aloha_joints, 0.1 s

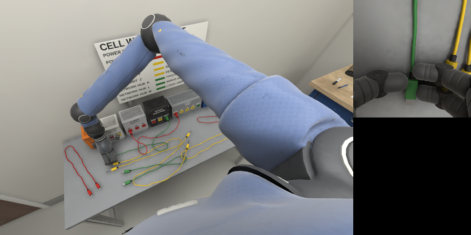R joints 90 1 -125 94 -54 6 6, 608 142 3, -14 2 -99, -99 6 15, 7, tips 0 -17 157, 15 10 159, -15 15 159. Torso joints 839. Base. Head -26 52. Camera 126 -35 828, 56 -27 -79, -44 -90 0
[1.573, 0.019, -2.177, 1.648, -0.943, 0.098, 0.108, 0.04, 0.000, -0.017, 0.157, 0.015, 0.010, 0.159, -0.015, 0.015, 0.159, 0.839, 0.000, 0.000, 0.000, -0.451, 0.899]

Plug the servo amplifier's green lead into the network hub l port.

[1.574, 0.020, -2.176, 1.648, -0.944, 0.100, 0.108, 0.00, 0.000, -0.006, 0.152, 0.015, 0.001, 0.155, -0.015, 0.006, 0.156, 0.839, 0.000, 0.000, 0.000, -0.452, 0.899]
